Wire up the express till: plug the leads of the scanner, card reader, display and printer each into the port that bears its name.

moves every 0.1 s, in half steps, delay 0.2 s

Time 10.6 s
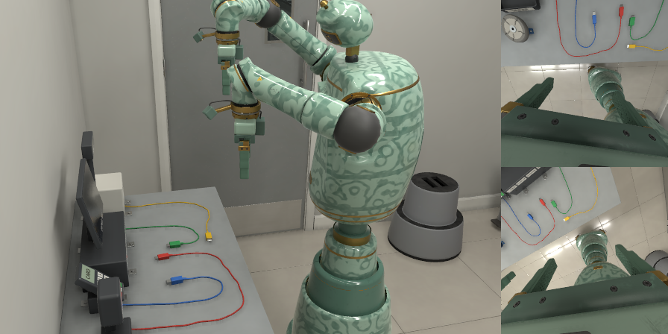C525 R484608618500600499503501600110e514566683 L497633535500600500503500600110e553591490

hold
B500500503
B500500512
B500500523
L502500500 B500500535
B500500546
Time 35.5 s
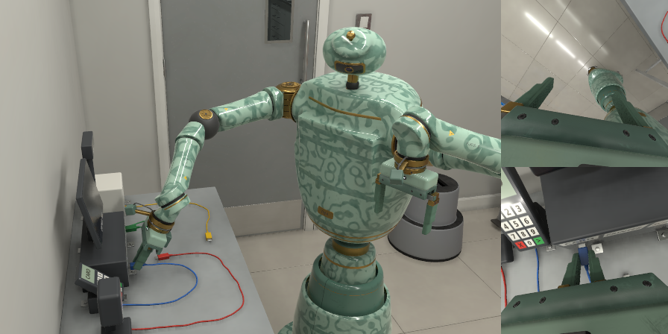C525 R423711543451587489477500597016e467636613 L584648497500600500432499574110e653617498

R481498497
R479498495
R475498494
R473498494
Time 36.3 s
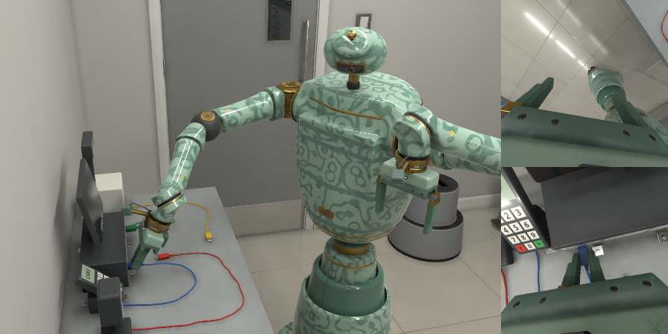C525 R421711542453588489478500597016e468637612 L584648498499600500432499574110e653617498

R498498500
R500498502
hold
hold
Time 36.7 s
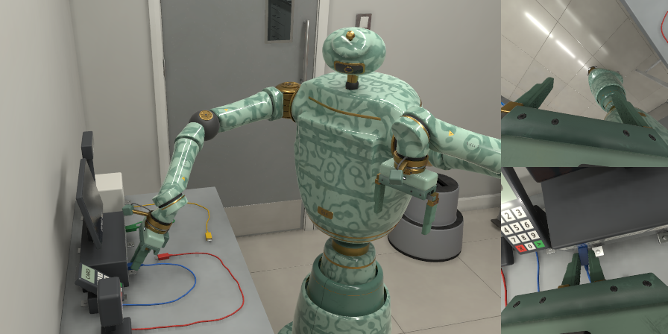C525 R421711542451587489477500597016e467636613 L583648497500600500432499574110e653617498

hold
R498496500
R496496499
R492496499
R490498498
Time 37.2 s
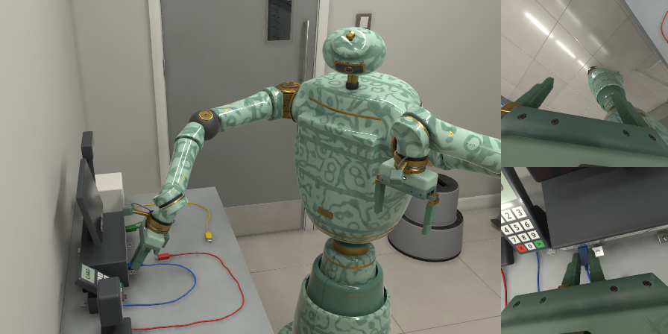C525 R421711542451587489477500597016e467636613 L584648497500600500432499574110e653617498

R494498499
R498498500
R500498502
R502498502
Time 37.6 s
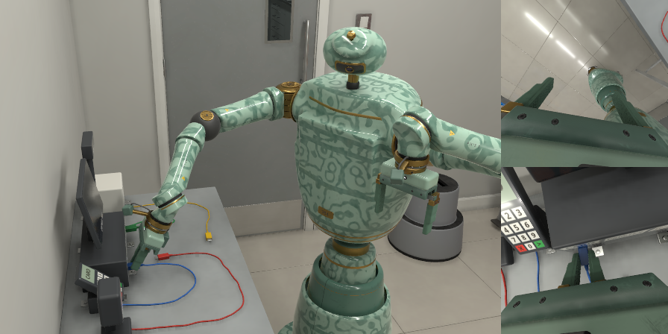C525 R421711542452587489477500597016e467637612 L584648497499600500432499574110e653617498

hold
hold
R502496502
R502496502500500500517
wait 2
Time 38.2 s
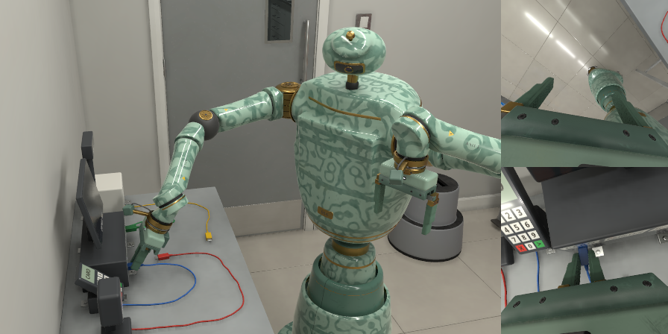C525 R421711542451586488477500597016e467636613 L583648497500600500432499574110e653617498

hold
hold
hold
hold
R509482503
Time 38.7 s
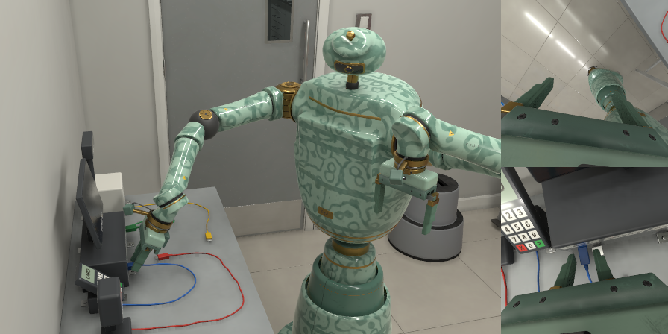C525 R422711542451586488477500597033e467636613 L583648497500600500432499574110e653617498

R515464508500500500505
R523460521500498500500
R530472536500496500500
R537488557500494500500
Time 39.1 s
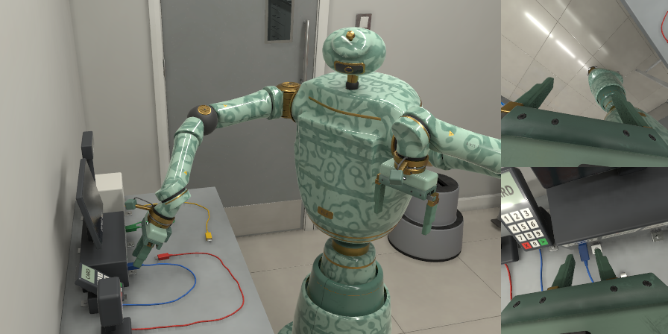C525 R424706543451586488477500597038e466633615 L583648497500600500432499574110e653617498

R544500572500494498500
R542508574502492498500
R539508569502492498500
R533508556
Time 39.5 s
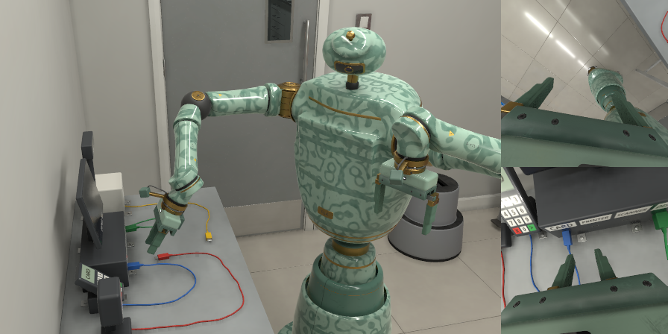C525 R432704555451586486473501596038e460626626 L583648497500600500432499574110e653617498

R523504541500496500500
R514502522
hold
hold
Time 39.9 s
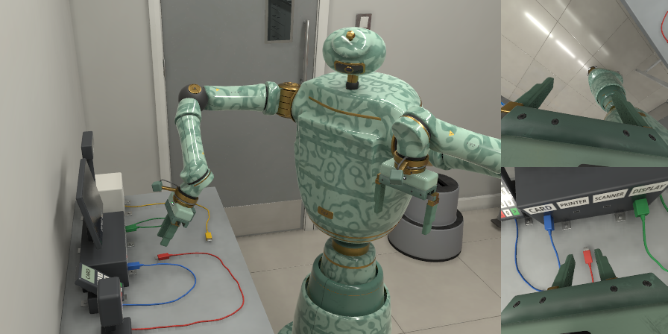C525 R438705565452586484468500595038e457623636 L584648497500600500432499574110e653617498

R500500500
hold
hold
R500524500
R498548498500498500500
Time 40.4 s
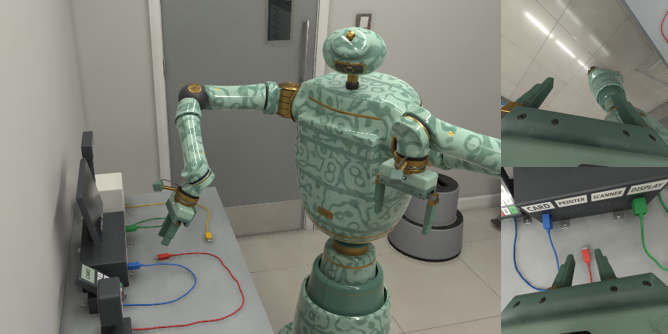C525 R438705566452586484468500595038e457623637 L584648497500600500432499574110e653617498

R498554498
R500544500500498500500
R502534500
R502528500
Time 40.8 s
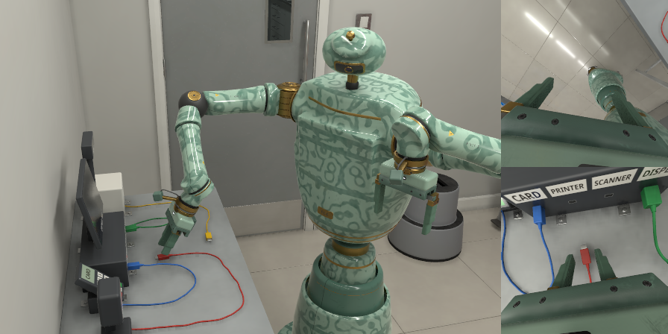C525 R437714565452586484468500595038e457628635 L583648497500600500432500574110e653617498

R502516500
hold
hold
R500498502500500500462
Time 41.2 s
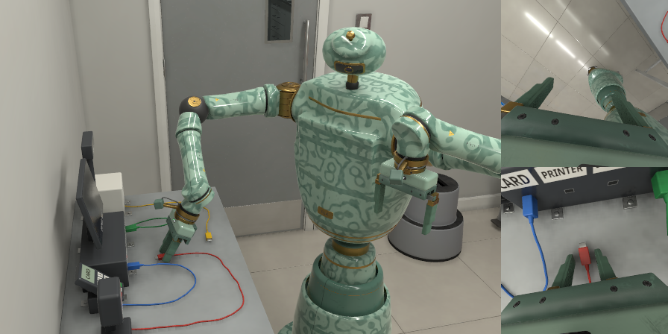C525 R438719565452586484467500594038e458632634 L583648497500600500432499574110e653617498

hold
R500500500
hold
hold
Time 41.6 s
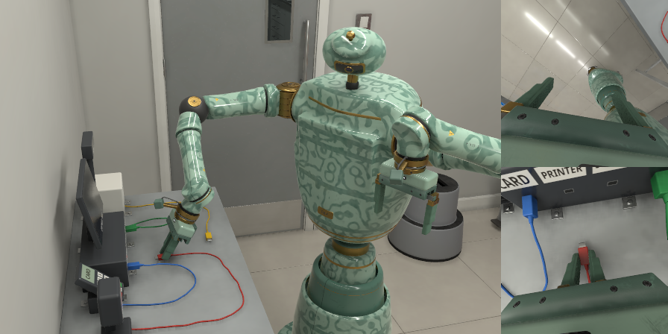C525 R438719565452586484467500594016e457632634 L584648497500600500432499574110e653617498

hold
R500478500
R498456502
R486442514500504500500
R472444529500508500500
R454462544500510500500
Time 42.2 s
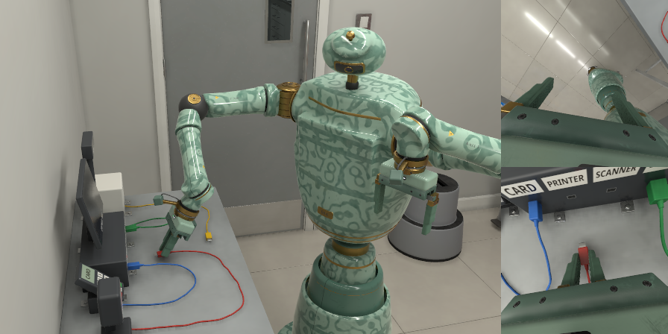C525 R437715565453586483467500594016e457629635 L583648497500600500432499574110e653617498

R443484551500514500500
R443502539500512500500
R450510520
R460514504
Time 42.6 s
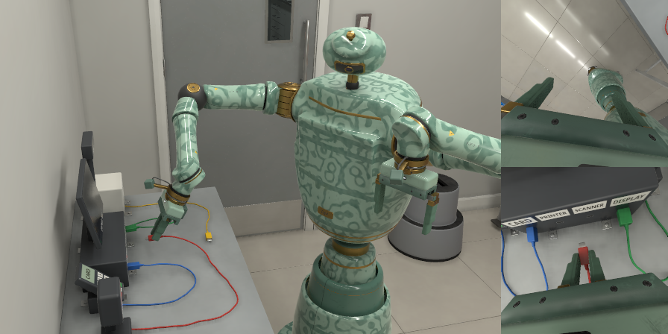C525 R429707573452587487474500597016e456624643 L584648497500600500432499574110e653617498

R467516497
R481510495
hold
hold
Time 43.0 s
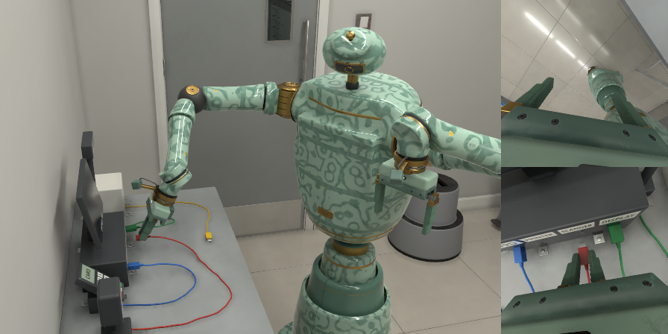C525 R420710576451587488476500597016e455627644 L584648497500600500432499574110e653617498

R502498502500502500500
R500498502
hold
hold
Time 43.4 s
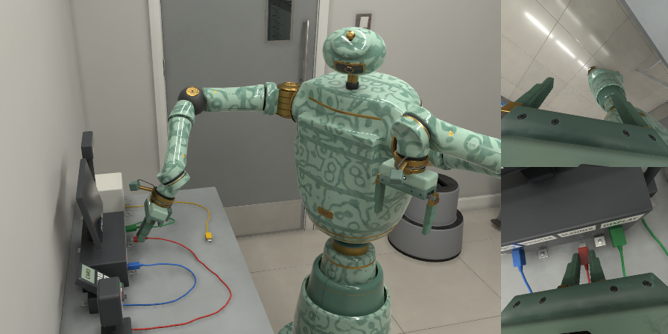C525 R419710575451587488477500597016e455627644 L584648497500600500432499574110e653617498

R494498499
R490498498
R488500498
R490500498
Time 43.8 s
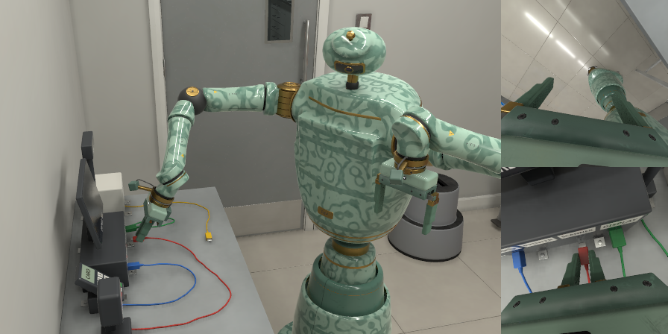C525 R418710575451587489477500597016e456627643 L584648497500600500432499574110e653617498

R490500498
R488498498
R488498498
R486498498
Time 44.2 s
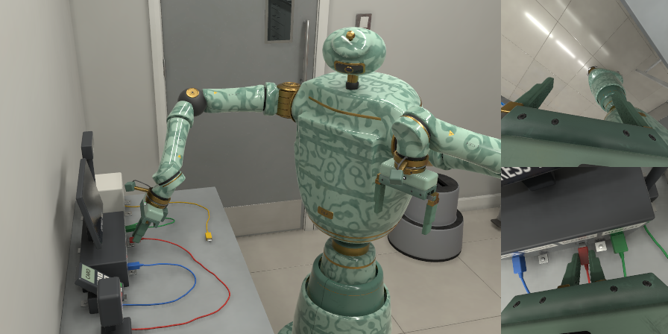C525 R416710574451587489477500597016e456628643 L584648497500600500432499574110e653617498

hold
hold
hold
R484498499
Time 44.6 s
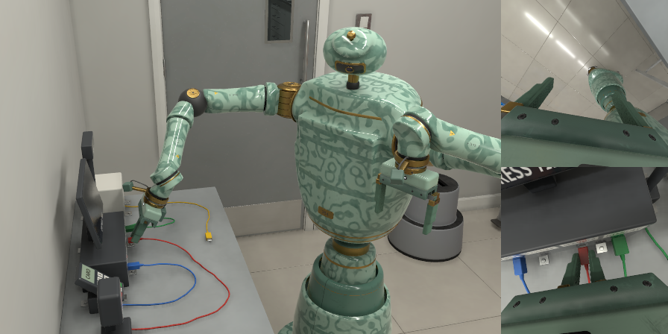C525 R415710574452587489477500597016e456628642 L584648497499600500432499574110e653617498

R479498497
R475498498
R473498496
R479498497
R482498499
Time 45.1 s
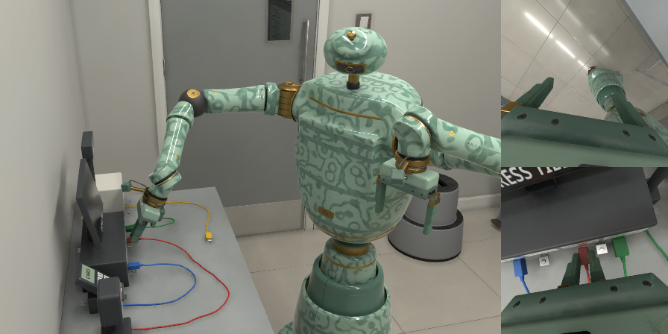C525 R414710574453588489477500597016e456629642 L584648497499600500432499574110e653617498

R488498500
R494498503
R498498502
R501498504
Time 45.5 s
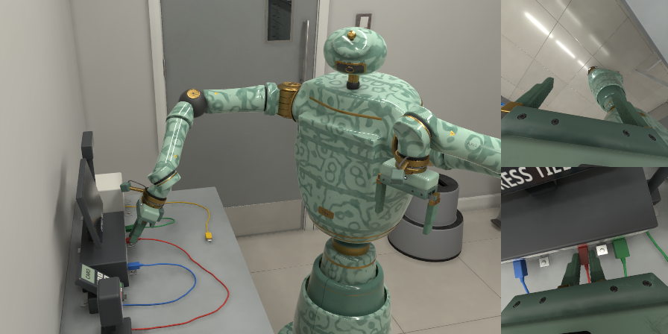C525 R414710574453588489477500597016e456629642 L584648497499600500432499574110e653617498

hold
hold
R501498504500502500517
hold
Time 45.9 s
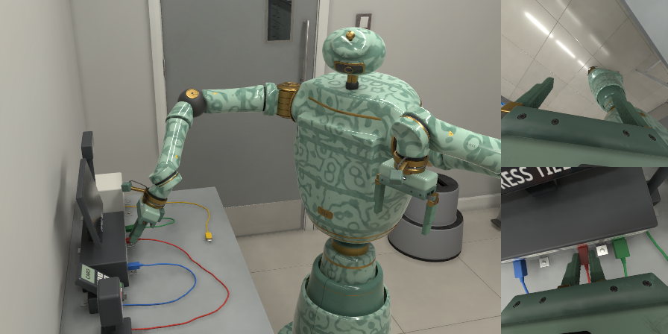C525 R414710574452587488477500597016e456629642 L583648497500600500432499574110e653617498

R502498502
hold
hold
hold
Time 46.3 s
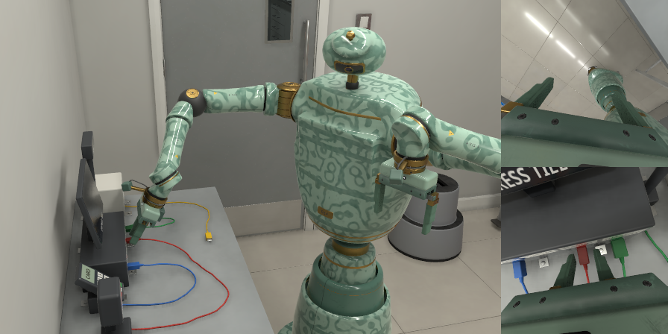C525 R414710574452587489478500597033e456628642 L583648497500600500432500574110e653617498

hold
R509478503
R519458505500496500509
R534458511500486500500
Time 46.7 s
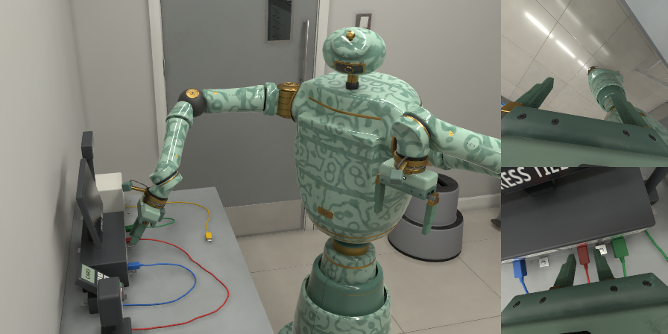C525 R414710574452587489478500597033e456628642 L583648497500600500432500574110e653617498

R543472516500474500500
R547488517500466500500
R547498517500464500500
R547502517500462500500
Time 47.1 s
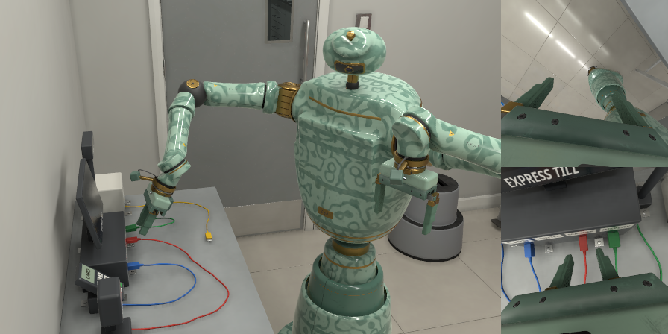C525 R422703576453587482465500594042e455623649 L584648497500600500432499574110e653617498

R549502517500462500500
R549504517500462498500
R549502517500462498500
R549502517500462498500e505514548
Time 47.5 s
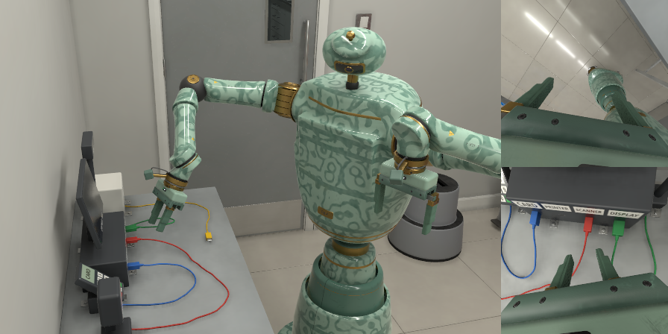C525 R432703580459586470441500581042e455622659 L584648497500600500432499574110e653617498

R549502519500462500500e506516552
R549502519500462500500e507512543
R549502519500462500500
R551502516500462498500
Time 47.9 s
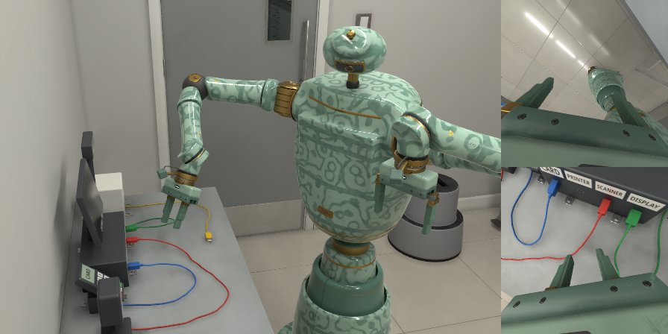C525 R442704583469586460421500561042e456624668 L584648498500600500432499574110e653616498

R551502518500462498500
R552502520500462498500
R550502521500462500500
R549502519500462500500
